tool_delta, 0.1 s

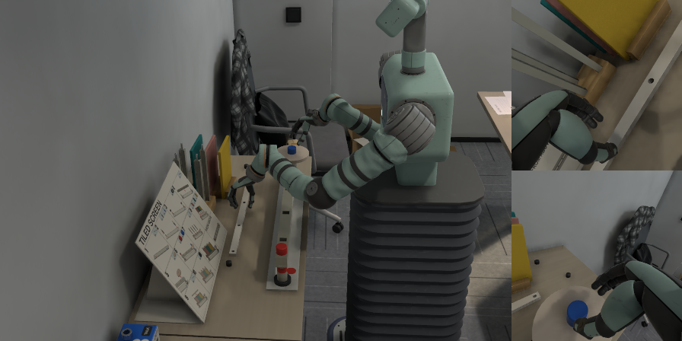R 102 970 1930, -50 85 -17, -32 0 95, 46, tips 13 10 104, 18 68 105, 3 69 105. L -89 1080 1682, 2 99 -16, 96 -6 -26, 34, tips 13 -16 104, 17 -63 106, 3 -63 105. Base. Camera 1146, -2 49 87, 100 4 0

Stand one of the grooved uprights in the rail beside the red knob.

R500500500500500500499t500500500i500500500m500500500 L520490505504512488500t500500501i500500500m500500500
